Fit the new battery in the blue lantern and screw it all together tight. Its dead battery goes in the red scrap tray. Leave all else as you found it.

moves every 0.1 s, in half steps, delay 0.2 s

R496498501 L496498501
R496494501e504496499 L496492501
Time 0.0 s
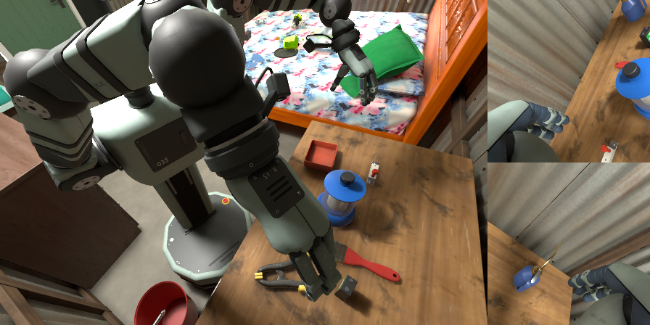C548 R506560275499600499562500422081t513490603i518589604m503590605r489590602e429530321 L562583381500600500439500579081t513510603i518411604m503411605r489410602e491520384

R496480501e502482499 L498478501e502482499
R496466500e502468499 L498464501e502468499
R496460500e504464499 L496460500e504462499
R496468501e504470499 L496468500e503468497
hold
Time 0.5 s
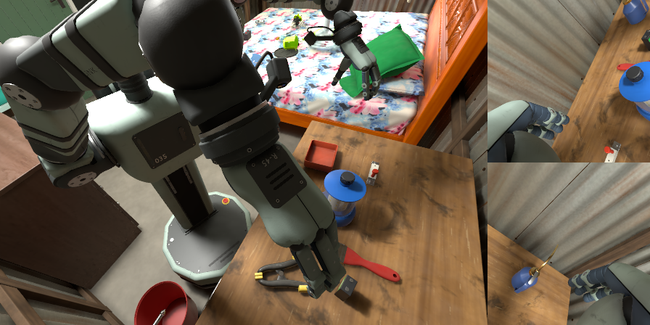C548 R506554275499600499562500421081t513490603i518589604m503590605r489590602e429526321 L562578381500600500439500579081t513510603i518411604m503411605r489410602e491516384

L498496501
hold
hold
hold
B500500501
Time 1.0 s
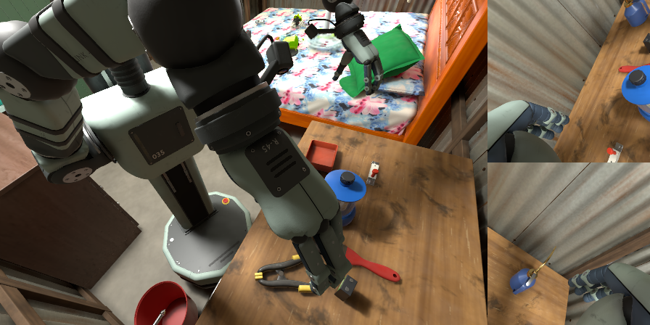C548 R506552275499600500562500422081t513490603i518589604m503590605r489590602e429522321 L562575381500600500439500579081t513510603i518411604m503411605r489410602e491512384

R496498500 B502500508
B505500520
B509499535
B513499549
B516499560
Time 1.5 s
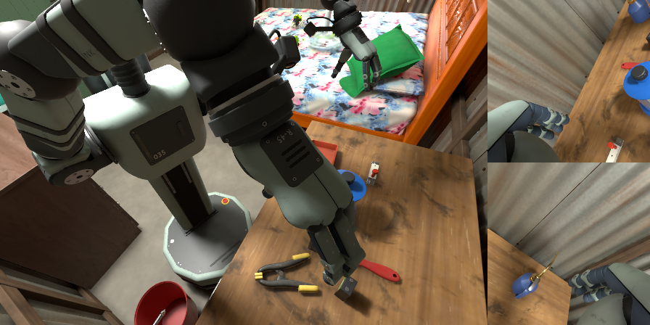C548 R511552278499600499565500424081t513490603i518589604m503590605r489590602e431522321 L562575385500600500436500577081t513510603i518411604m503411605r489410602e491512385

B518500568
B519500573
B519500575
B518500574
B517500569
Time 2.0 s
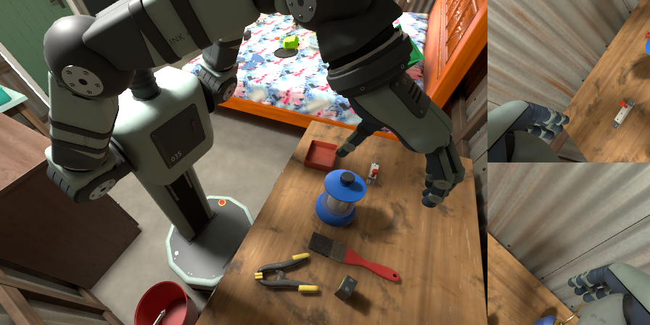C548 R540552296499600499581500441081t513490603i518589604m503590605r489590602e450522319 L564575412500600500419500559081t513510603i518411604m503411605r489410602e495512395

B515499561
B513499550
B510500537
B506500522
hold
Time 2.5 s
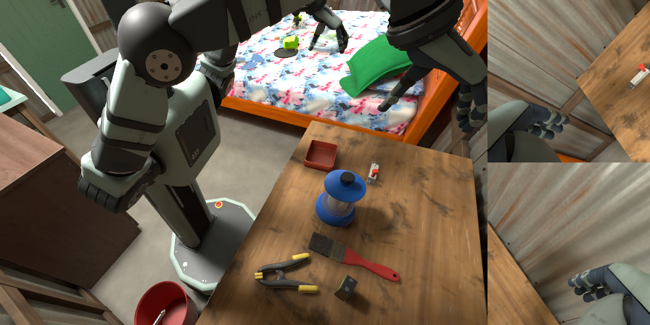C548 R561552319499600499592500461081t513490603i518589604m503590605r489590602e470522322 L559575438500600500408500540081t513510603i518411604m503411605r489410602e495512406

hold
hold
hold
hold
hold
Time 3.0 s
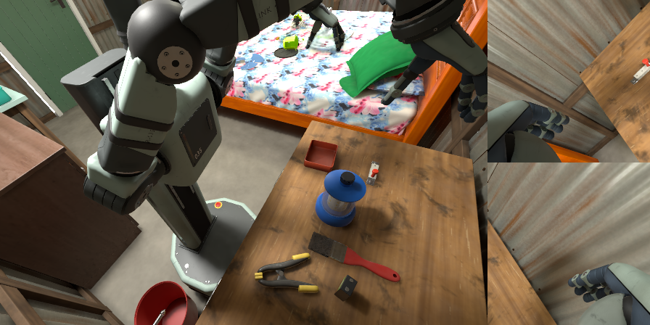C548 R563551322500600499593500463081t513490603i518589604m503590605r489590602e473522323 L558575441500600500407501537081t513510603i518411604m503411605r489410602e495512408

hold
hold
hold
Rt500498500i500502499m500501500
R497500499t500493497i500509496m500505498r500503499
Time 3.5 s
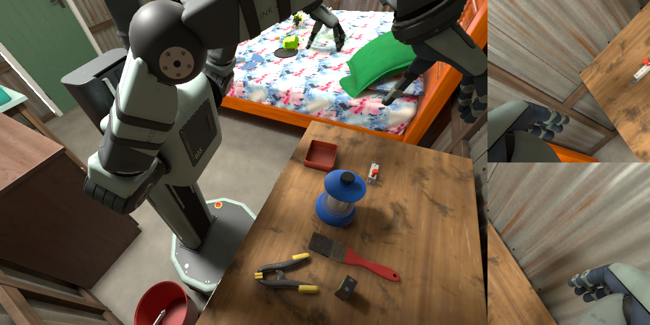C548 R563552322499600499593500463081t513490603i518589604m503590605r489590602e474522323 L559575441500600500407500537081t513510603i518411604m503411605r489410602e496512408

Rt500486492i500517490m500513493r500509495
Rt499483488i500517488m500514490r500513492
Rt500486489i500514489m500514489r500517487
Rm500510491
Rr500508493
Rm500503498
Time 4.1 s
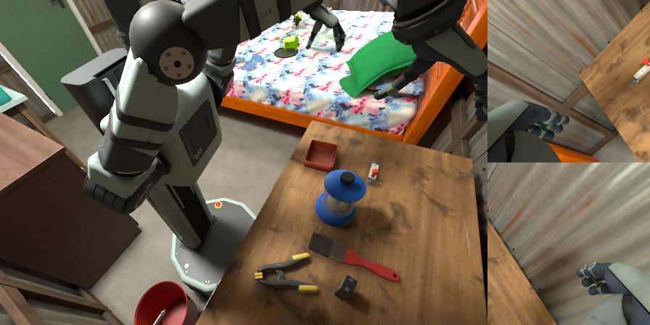C548 R563552322499600499593500463081t512472592i518606594m503604596r489603594e474522323 L559575441500600500407500537081t513510603i518411604m503411605r489410602e496512408

Ri500500499
hold
Li501500500r500511501
Lm501500500r500539494
Li502500500m502500500r501551474
Lr502541458
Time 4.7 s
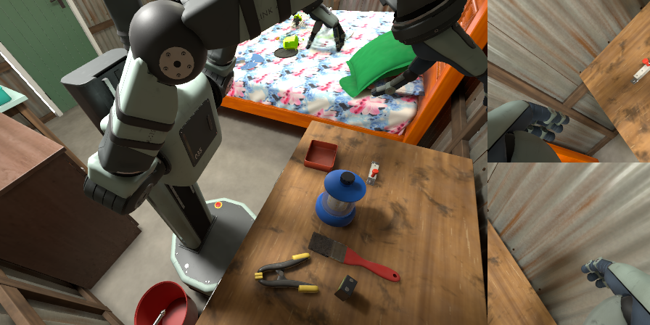C548 R563552322499600499593500463081t513469589i518610590m503611591r489611587e474522323 L559575441500600500407500537081t513510603i518411604m503411605r489417603e496512408

Lr502519461
hold
hold
Lr500500497
L497500499
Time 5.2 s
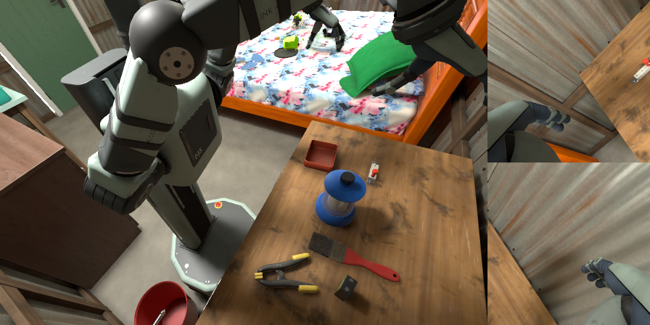C548 R563552322499600499593500463081t513469589i518610589m503611591r489611587e474522323 L559575441500600500407500537081t513511603i520411604m505411605r492467557e496512408

L501504497503502501500
L506510493506506504500e508504499
L511514490508510505500e508504499
L514522486511514507500e512506498
L518528480514518510500e518508496
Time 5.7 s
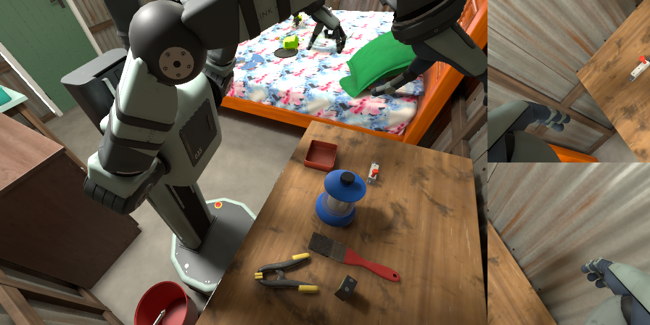C548 R563552322499600499593500463081t513469589i518610589m503611591r489611587e474522323 L560577440498600502408498540081t513511603i520411604m505411605r492467555e496512408

L523534477517522511500e519508495
L528538471519526512500e521510494
L529542464520530514500e523514494
L533546456522532513500e527516492
L535548449522536513500e528516490
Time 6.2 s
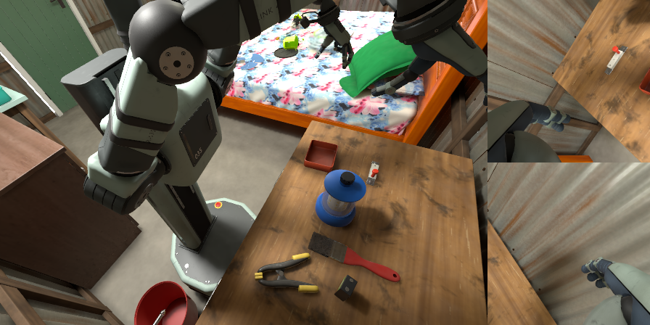C548 R564552322499600499593500463081t513469589i518610589m503611591r489611587e474522323 L565585436492598516417484554081t513511603i520411604m505411605r492467555e500514407

L534550441522538513500e528518490
L530550431522540513500e528520490
L527548422519542512500e529520487
L523546413517544513500e531522486
L518546404515544512500e529524487
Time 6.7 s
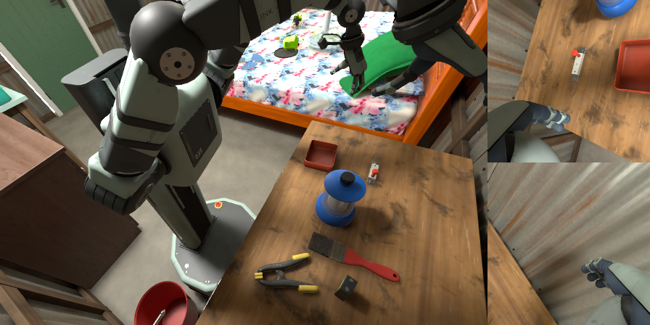C548 R564552322499600499593500463081t513469589i518610589m503611591r489611587e474522323 L575600420489591541445460574081t513511603i520411604m505411605r492467555e507518404

L513542395512544510500e529524487
L504536390509544512500e527524486
L494528385504542511500e527526486
L484522382502542512500e525526487
L476516383500540513500e525526487
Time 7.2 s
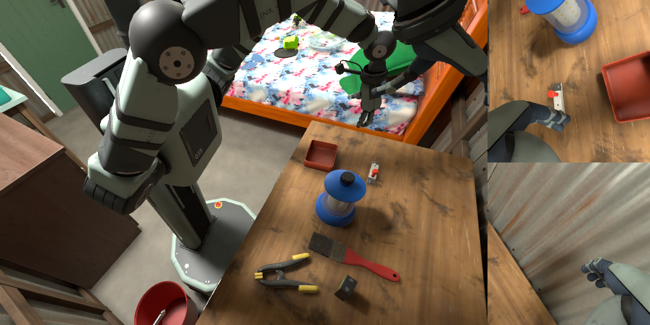C548 R564552322499600499593500463081t513469589i518610589m503611591r489611587e473522323 L579611394498584554483447583081t513511603i520411604m505411605r492467555e514524400

L469510386496540512500e523526487
L462504390490540514500e524526489
L456496399487542517500e525528493
L454492408483544519500e526530497
L454486417479544518500e525530499
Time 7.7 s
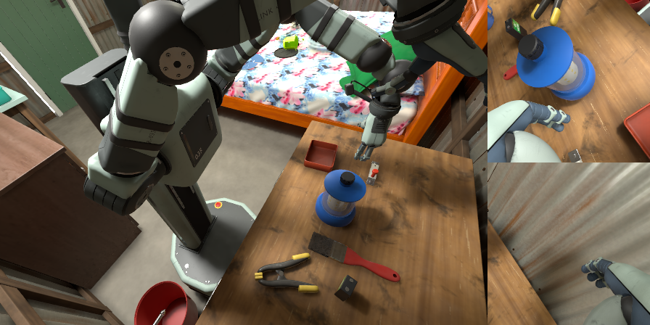C548 R563552322499600499593500463081t513469589i518610589m503611591r489611587e473522323 L572614364507587550521450584081t513511603i520411604m505411605r492467555e519530397

L456480427476542517500e524528502
L460478438475542518500e523528504
L461476446472540517500e524530502
L466472455473534514500e521528505
L472472464475530513500m500498500e518524504
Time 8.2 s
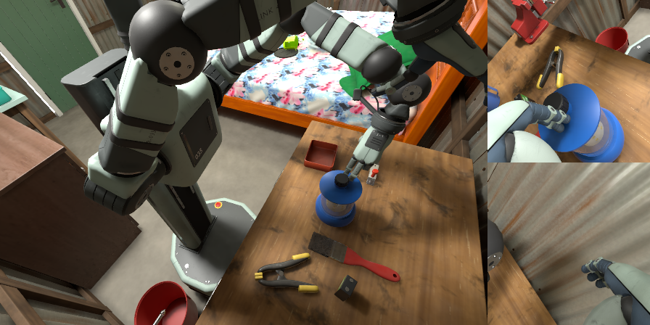C548 R564552322499600499593500463081t513469589i518610589m503611591r489611587e473522323 L561611344508596528560473576081t513511603i520411604m505412606r492467555e525536397

L477474472476526511500m500499500e516522503
L481476477478520510500i500498499e513520501
L483480483482516509500e511516500
L490484489487510505500e506512500
L492490495492506503500
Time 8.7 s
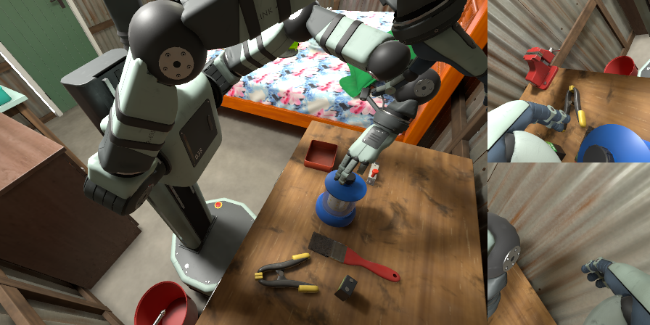C548 R563552322499600499593500463081t513469589i518610589m503611591r489611587e473522323 L555604335502600505578496562081t513511603i520411604m505410605r492467555e529541399

L495496498
hold
L497500499500500500500
hold
hold
hold
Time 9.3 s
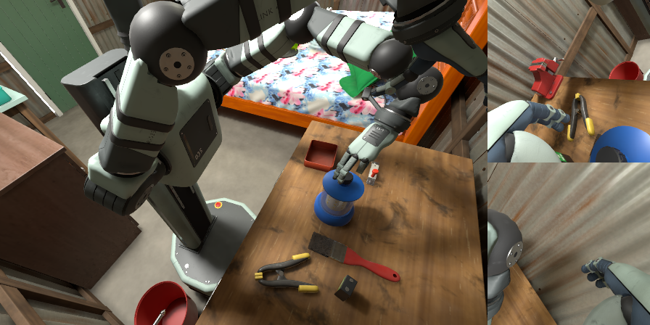C548 R563552322499600499593500463081t513469589i518610589m503611591r489611587e473522323 L554602333500600500581500559081t513511603i520410604m505410605r492467555e530543400

L496498500
L494498500
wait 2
R489522493517506494500i500499501m500499501r500499501
R479548489534510488500t500503504i500496504m500496504r500496504
R467570480541512483500t500503502i500498501m500499500r500495504 L497498497
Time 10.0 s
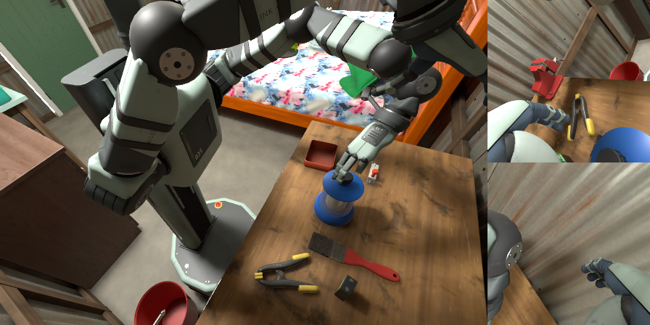C548 R563552322500600500593500463081t513469589i518610589m503611591r489611587e473522323 L554602334500600500581500559081t513511603i520410604m505410605r492467555e530543400

R461584480541512479500t500512507i500493504m500496501
R458600484545514477500t500501501i500498502m500497502r500499501
R454614485546514475500t500503502i500498502m500498502r500500501
R451624484546514475500t500513507i499492504m500495503
R450628484545514473500t500498499i500501500m500500501e479598378
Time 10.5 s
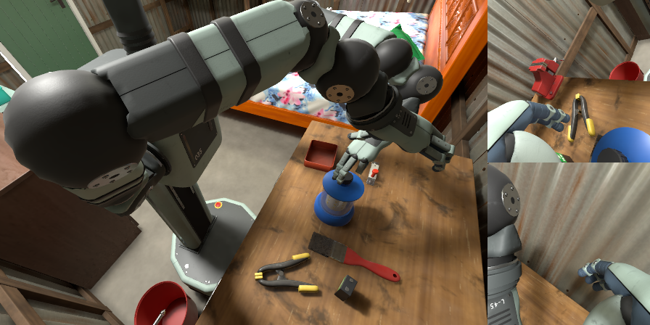C548 R556574319520591536588500452081t513476595i518605594m503606594r489606591e464523286 L554602333500600500581500559081t513511603i520410604m505410605r492467555e530543400

R450630484545514473500t500504502i500496502m500497501e482614392
R450628486545512471500t500492495i500504498m500502500e477634402
R455612489539512473500e472640419
R464590488532512476500i500504498m500502499
R471574491527510480500
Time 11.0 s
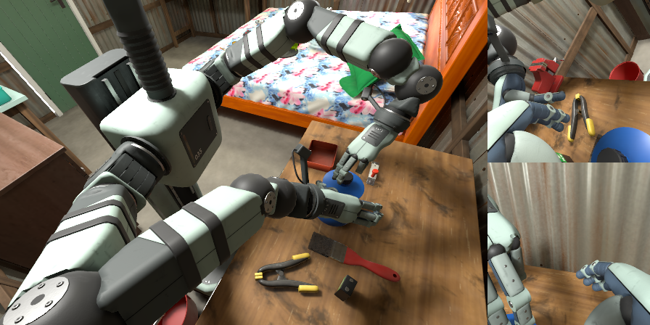C548 R544607316545562564582500442081t512477596i517602595m503605596r489606592e457550255 L554602333500600500580500559081t513511603i520410604m505410605r492467555e530542400

R475570494527508480500
R477562496528510477500
R480554492527512475500
R487532494517508481500
hold
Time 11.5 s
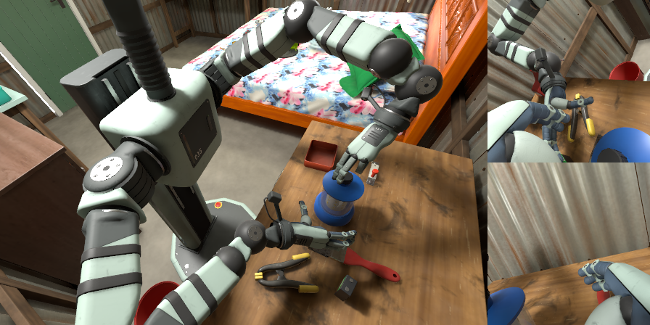C548 R537625314562533571575502434081t512474593i517605594m503606595r489606592e450583245 L554602333500600500580500559081t513511603i520410604m505410605r492467555e530542400

hold
R500498506
hold
R500500504t500498499i500502499m500502499r500501498 L498500501500502500500t500499501i500505502m500502500
R510502522 L498506505499510498500t500496502i500510502m500505500
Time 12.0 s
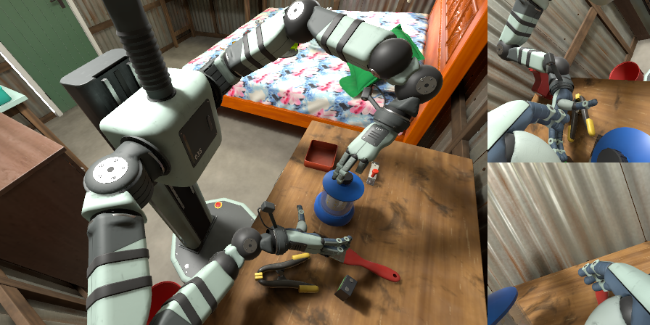C548 R536627314565526571574500433081t512474593i517605594m503606595r489606592e451592246 L554602333500600500581500559081t513511603i520410604m505410605r492467555e530542400

R525506544t500498499i500501499 L499514509499522498500t500492501i500512501m500508500
R535510562t500499499 L502518510498528501500t500490501i500512500m500510500
R541514566 L502520512498526501500t500489500i500509500m500511500
R540514562e563530543 L499512509500518500500t500489500i500505500m500511500
R538510556 Lt500489500i500504500m500511500
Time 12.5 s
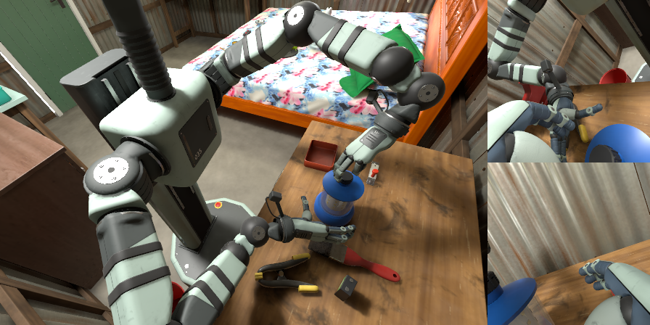C548 R542629323565526572574500433081t512472592i518607593m503608594r489607590e460595250 L554605334500600500589500546066t513501605i520425605m505420605r492467555e529543397

R535510549 L496498501t500495500i500504500m500505500
R532508541 Lt500496500m500504500
R520506527 Lt500493499i500503499m500504499
Lt500501500i500501500m500501500
Lt499500500
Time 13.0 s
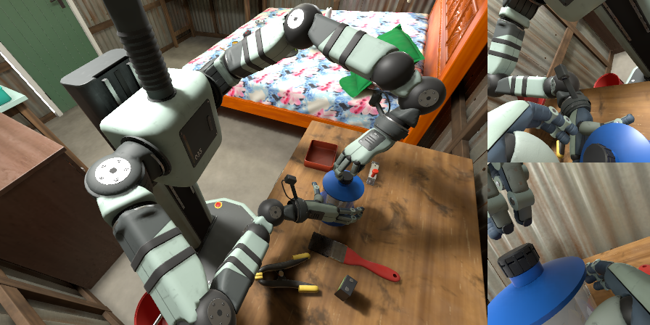C548 R552633336565526572574500433081t513472592i518607593m503608594r489607590e474600261 L554606335500600500591500541046t513490605i520432606m505432605r492467555e529544395

Lt500502500
R498498501
hold
L499500503
L499500503
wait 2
Rt500503503i500496503m500496503r500498502 L497526503
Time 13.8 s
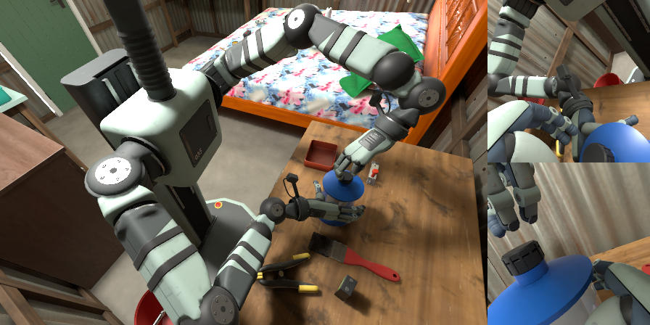C548 R553633336565526571574500433081t513472592i518607593m503608594r489607590e475600262 L554607335500600500591500541044t513489604i520432606m505432605r492467555e529544395

Rt500506505i500493505m500493505r500495505 L497548503
Rt500510507i500490507m500490507r500491507 L499538503
Rt500510506i500489507m500489507r500489507
Ri500489507m500489507r500489507 L496500501
Rt500505502i500489505m500489504r500489505
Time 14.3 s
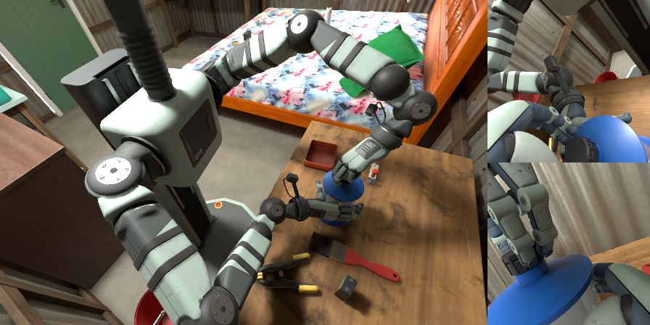C548 R553633336565526572574500433081t512479598i517599599m503599600r489601596e475600262 L554614335500600500591500541045t513489604i520432606m505432605r492467555e531547395

Rt500504502i500489503m500489502r500489503
Rt500505503i501500500m500488501r500489501
Ri500503499m500499500r500490500
Rt501505501i500498501m500498501r500498501
R497500503502500499500t502517504i499490503m500494501r500498501
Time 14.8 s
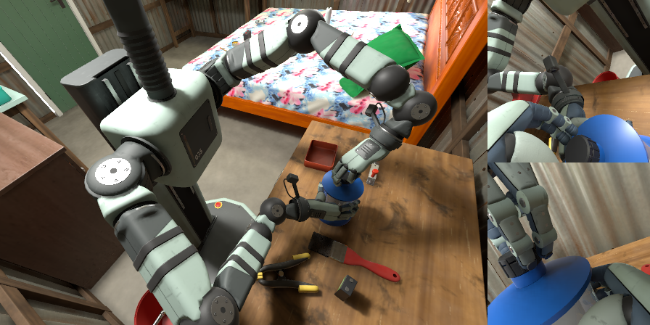C548 R553633336565526571574500433081t512484601i518589604m503586605r489585602e475600262 L554614335500600500591500541045t513489604i520432606m505432605r492467555e531547395

R499500503t502527505i499485504m500490501r500496501
R499502503t502527506i499486503
R501506502t500525506
Ri500484504m500487501
hold
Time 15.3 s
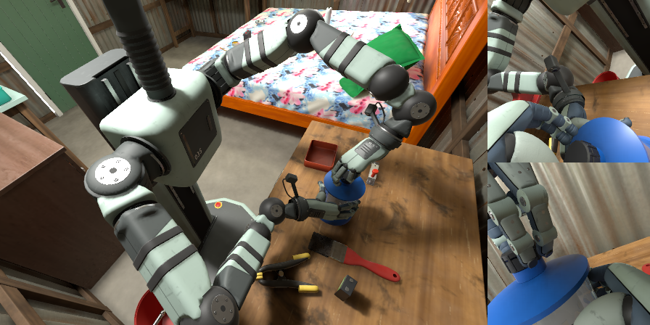C548 R552633336565525572574500433081t514484599i518591603m503589605r489588601e475601262 L554613335500600500591500541045t513489604i520432606m505432605r492467555e531547395

hold
Rt499521502r500493501
Lt500498500i500502500m500502500
Lt500495500i500505500m500505500
Lt500495500i500505500m500505500
Lt500495500i500506500m500505500
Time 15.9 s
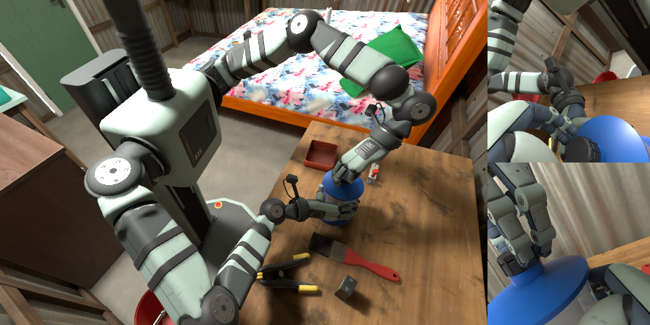C548 R553633336566525571574499432081t513489602i518587605m504586606r489585602e476601262 L554614335500600500591500541044t513489604i520433606m505432605r492467555e531547395

Lt500496500i500506500m500505500
Lt500496500i500506500m500505500
Lt500496500i500506500m500505500
Lt500501500i500502500m500505500
Lm500505500
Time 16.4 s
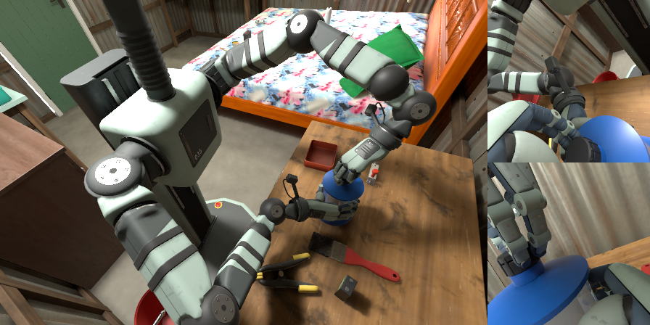C548 R553633336566525571574499432081t513490603i518587605m504586606r489585602e476601262 L554614335500600500591500541029t513483605i520441606m505441605r492467555e531547395

Rt498520502m500490500r501493501 Lt500498499i500504499m500501499
Lt501486497i499508498m500504498r500499499
Lt502476493i499513496m500509496r500500498
L499498503500498500500t503470490i498516495m500512495r500500497
L499500503500484500500
L499502503500462500500r500500498
Rt497518502i498486503m499488501 L499504503499430498500m499512495r500500498
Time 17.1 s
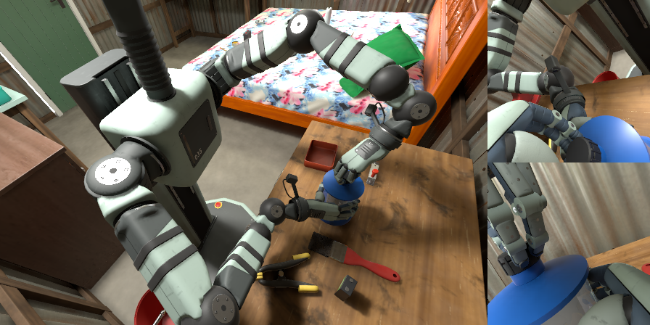C548 R553633336565525571574499433081t513490603i519588604m504587605r490586601e475601262 L554614335500600500591500542024t513481604i521444606m505445605r492466553e531547395

L499504503499404498500r500500498
L497502503500390500500e517526611
L497502503502388499500t508472490r500500498
L497502503502386499500
L496502501499386498500e495500534
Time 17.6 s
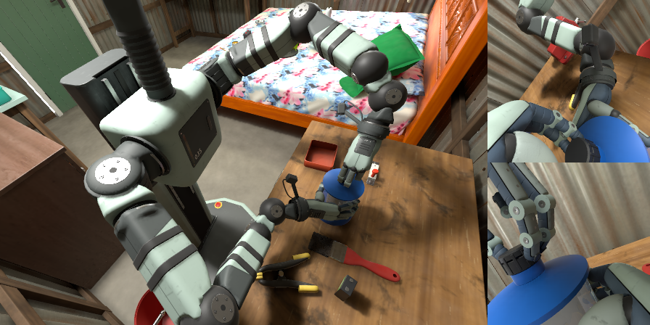C548 R552633336565525572574499433081t513490603i518589604m504587605r490586601e475601262 L554614335500600500545500589023t509481604i521445605m504445605r492466550e535549417

L496502501499386498500t509472490i497515495r500499498
L496500501502388499500
L496500500502386499500e488462426
L496500500499394498500
L496500500499432496500i497517494r500499500
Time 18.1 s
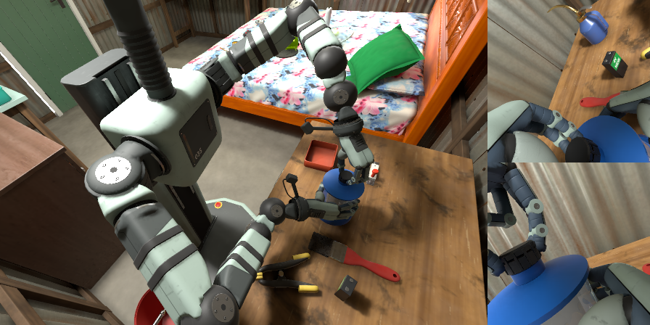C548 R553633336565525572574499433081t513490603i518589604m504587605r490586601e475601262 L555613336500600500447500585023t511480604i520444606m504445605r492466548e533546423

Rt496517502i499486503r500491502 L497500499501474497500
L497500499
hold
Lt505474492i498515495m500510496r500499499
L497500497500502500500t502488497i499507498m500504498r500499500
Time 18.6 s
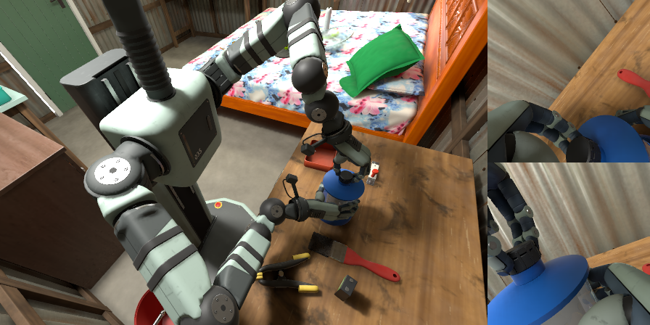C548 R553633336565525572574499433081t513490603i518588604m504587605r490586602e475601262 L555613336501600500412501548023t513481604i520444606m504446605r492464547e530541410

L497500497500504500500t499500500i500499500m501500500r500501500
L496500500501504502500t500501500m500499500r500501501
hold
Lt501500500i500499500m500500499
L497500499t501502500i500499500m500499500
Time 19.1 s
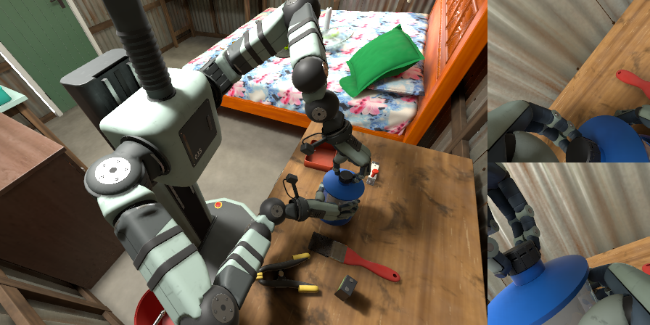C548 R553633336565525572574499433081t513490603i518588604m504587605r490586602e475601262 L554613336500600500413500549027t512483604i520442606m504444605r492465547e531541410

Lt501505500i500494500m500495500r500500501
Lt500507500i500492500m501490500r500501504
Li500492499m501489500r500502505
Lt500503500m501494500r500501505
Lm501498500r500500504
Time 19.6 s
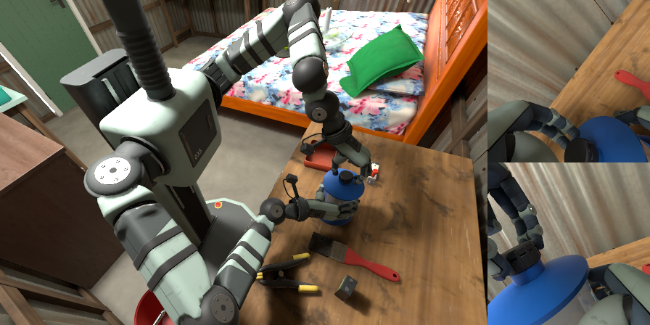C548 R553633336565525572574499433081t513490603i518588604m504587605r490586602e475601262 L554613335500600500413500550040t513488604i520435606m504436605r492465550e531541410

hold
Lt500499500
L507496495i500501500
L516492490
L513492483500504500500
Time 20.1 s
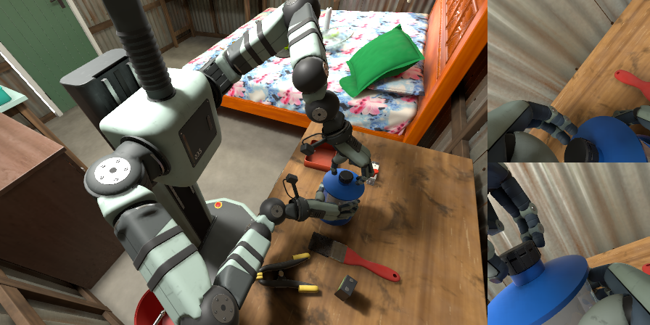C548 R553633336565525572574499433081t513490603i518588604m504587605r490586602e475601262 L554613335500600500413500550045t513489604i520432605m505432605r492466555e531541410

Rt496516502 L504494475500510500500
R496504501 L502496471499514498500t500497500
L509498473499514498500t500495500
L519498482500514500500t500494500
L524498491500514500500t499493500
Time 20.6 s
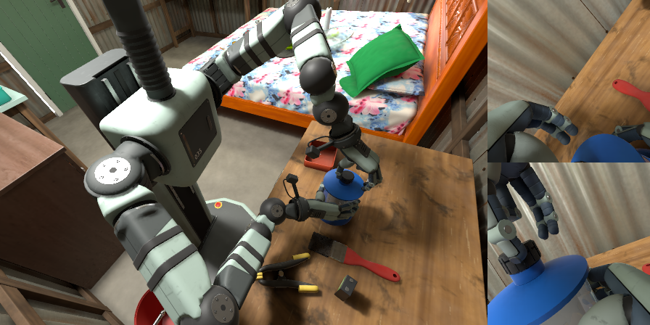C548 R553633336565525572574500433081t513490603i518588604m504587605r490586602e475601262 L557612330501600500417500556049t513494604i520433605m505432605r492466555e530542407

L525498504500514500500t497492500
L522500513500516500500t495494500
L515500524500516500500t492496499
L505500530500514500500t491501499
L491502529500514500500t493505500
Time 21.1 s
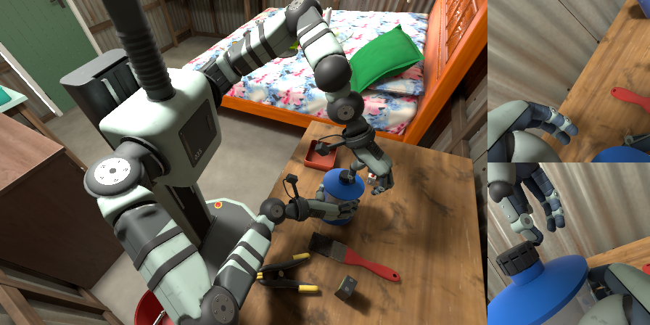C548 R553633336565525572574500433081t513490603i518588604m504587605r490586602e476601262 L562612328501600500425500566038t517483604i520433605m505432605r492466555e532543409

L481502524500516500500t495510501
L472500517500516500500t499513501
L466500506501516502500t502514501
L465500492501516502500t506512501e503508503
L470500481500514500500t509507501
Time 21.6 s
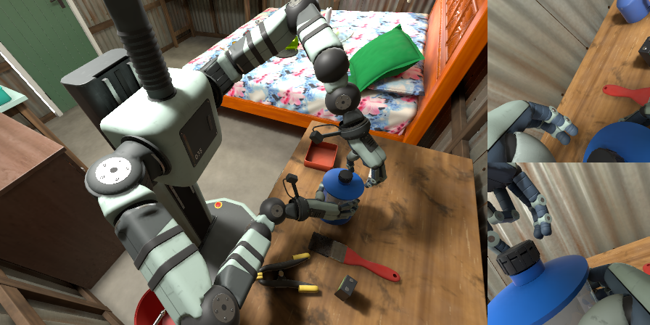C548 R553633336565525572574499433081t513490603i518588604m504587605r490586602e475601262 L560612334501600500434501575040t504485603i520433605m505432605r492466555e532544417

Rt495515502r501491502 L480500475500514500500t510502501
L489498470500514500500t508497501
L500500472500514500500t506494501
Rr501492502 L511500477500514500500t503492501
L519500487500514500500t500492500
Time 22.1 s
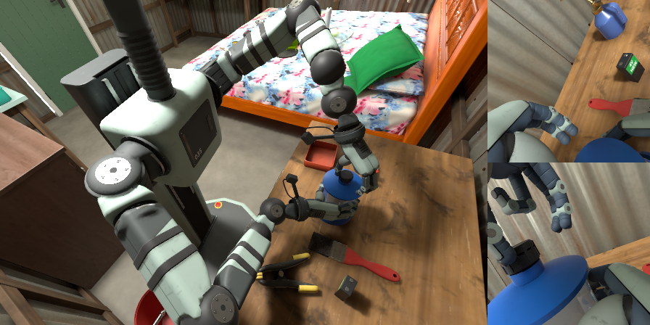C548 R553633336565525572574500433081t512489603i518588604m504587606r490586602e475601262 L554612328500600500445500583053t515497604i520433605m505432605r492466555e533545416

L522498496500514500500t497492500
Rr500493501 L522500509500514500500t495493500
L520500518498514501500t493496500
L510500526500514500500t491500500
L498500530500514500500t492504500
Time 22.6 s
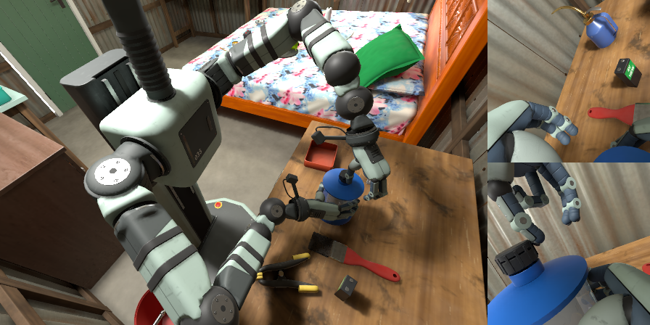C548 R553633336565525572574500433081t512489603i518587604m504587606r490586603e475601262 L559611326501600500456500590039t519484605i520433605m505432605r492466555e534547414

L487502528500516500500t493508500
L477502525501516502500t496513500
L468502516503514501500t501515501
Rt497516502i499489502 L464502507503514501500t505516501
L465500492501516502500t509512501
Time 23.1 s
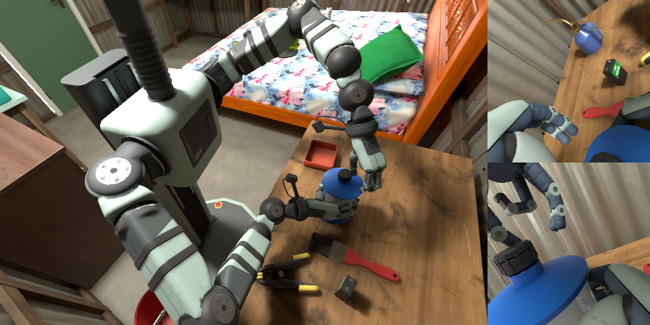C548 R552633336565525572574499433081t512489603i518587604m504586606r490585603e475601262 L558611332501600499468501595037t504481603i520433605m505432605r492466555e534547421

L472500481500514500500t512504501
L480500475500514500500t510499501
L490500472500514500500t507495501
L503498473500514500500t503493500
L514498480500514500500t500491500
